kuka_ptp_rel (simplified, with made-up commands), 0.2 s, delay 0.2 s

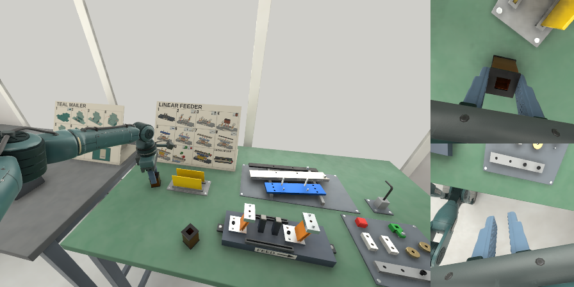R joints 107 89 -86 118 -79 108 6, 325 -409 232, -1 1 -100, 42 -91 -1, 18. L joints 91 44 -109 63 99 -73 -51, 567 364 41, 1 0 -100, -93 -37 0, 36. Torso joints 379. Base. Head 11 31. Camera 117 18 510, 84 17 -52, 20 -98 0

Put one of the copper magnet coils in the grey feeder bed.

L: PTP_REL {A1 3.15, A2 0.97, A3 1.10, A4 3.92, A5 -0.39, A6 -3.41, A7 2.46}
L: GRIP(25.7)
